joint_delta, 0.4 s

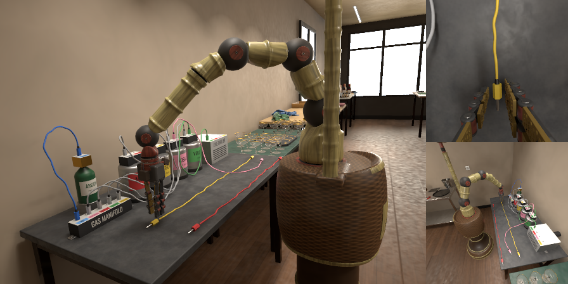R joints -36 25 51 59 0 45 -54, 554 388 816, 0 1 -100, -100 0 0, 28. Torso joints 208. Base. Camera -141 1105 1265, 50 -84 -21, -87 -50 -6

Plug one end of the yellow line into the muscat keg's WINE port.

R500509503497501489499500
